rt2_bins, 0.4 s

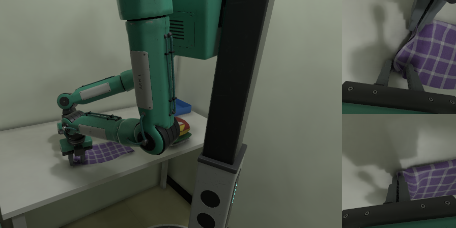R 503 58 23, -31 18 -94, -49 -87 -1, 2. L 433 117 15, 23 -17 -96, -50 -86 3, 32. Base. Camera -238 712 603, 38 -84 -38, -89 -44 9

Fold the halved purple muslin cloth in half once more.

0 128 128 128 128 128 128 255 126 125 127 128 128 128 203 128 128 128
